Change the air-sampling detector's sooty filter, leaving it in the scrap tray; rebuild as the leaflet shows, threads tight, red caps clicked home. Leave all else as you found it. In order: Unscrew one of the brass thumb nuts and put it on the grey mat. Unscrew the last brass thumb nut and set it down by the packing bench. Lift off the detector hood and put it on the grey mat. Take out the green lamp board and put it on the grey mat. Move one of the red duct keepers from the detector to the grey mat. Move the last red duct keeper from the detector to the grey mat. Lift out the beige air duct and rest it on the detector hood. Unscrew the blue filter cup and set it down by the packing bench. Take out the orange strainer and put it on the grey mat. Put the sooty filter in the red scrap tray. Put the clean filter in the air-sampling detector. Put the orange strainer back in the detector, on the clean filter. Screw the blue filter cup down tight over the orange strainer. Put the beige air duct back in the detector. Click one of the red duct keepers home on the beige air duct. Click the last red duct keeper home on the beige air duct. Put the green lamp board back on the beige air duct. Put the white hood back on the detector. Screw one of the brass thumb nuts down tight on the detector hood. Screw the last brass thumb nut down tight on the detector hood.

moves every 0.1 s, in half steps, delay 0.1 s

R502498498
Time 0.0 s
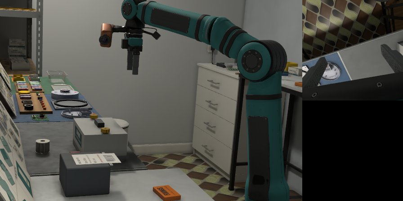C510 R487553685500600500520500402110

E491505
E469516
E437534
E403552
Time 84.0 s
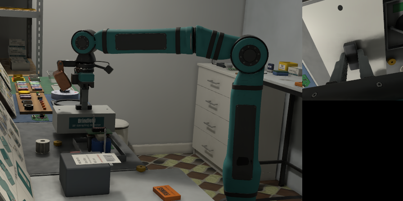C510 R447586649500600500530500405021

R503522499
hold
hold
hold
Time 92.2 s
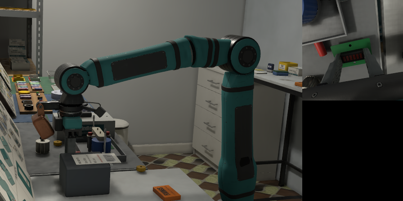C510 R447605571500600500531500405043

R501510503
hold
hold
hold
R502498501500500500513
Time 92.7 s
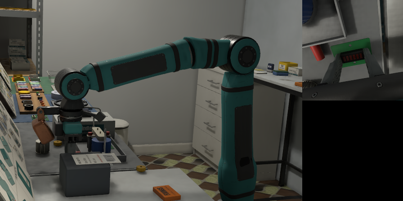C510 R447607571500600500531500405043

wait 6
R501498503
hold
hold
R501480503
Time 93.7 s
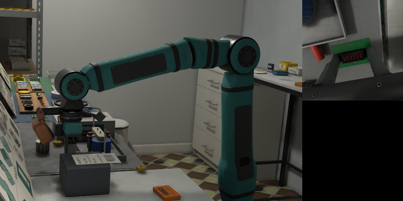C510 R447607571500600500531500405056

R501458503
R501422503
R503396503
R510378514
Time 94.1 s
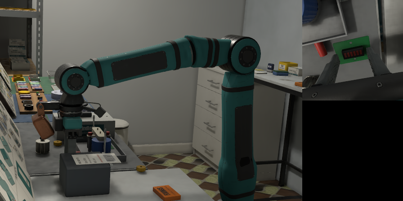C510 R447600571500600500531500405056

R522376528500500500468
R541392555
R557418577
R571448598
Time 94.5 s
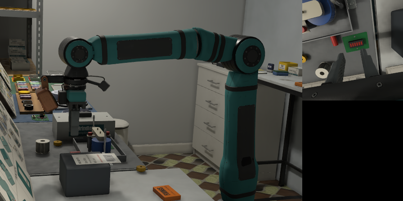C510 R451581576500600500531500405024

R577474607
R579490607
R576498602
R564510588
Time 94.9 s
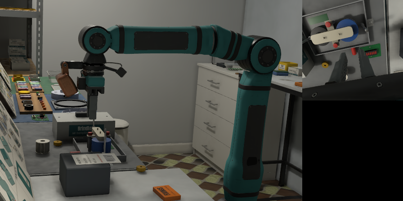C510 R463576593500600500531500405024

R551520569
R532530544
R519532525
R509526511
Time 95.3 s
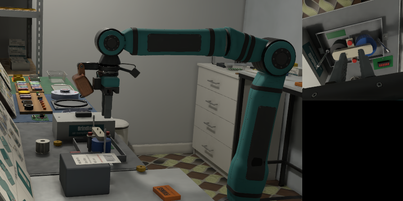C510 R471580604500600500531500405024

R505518504
R502510501
hold
hold
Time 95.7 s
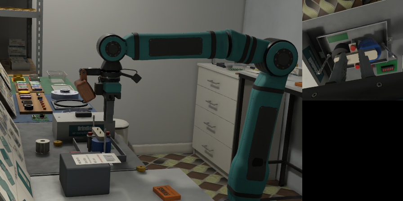C510 R472583605500600500531500405024

hold
R502510501
R502522501
R502534501
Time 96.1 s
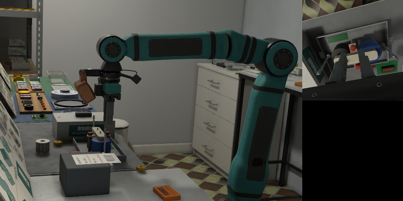C510 R472585605500600500531500405024

R502538501
R502534501
R502526501
R502518501
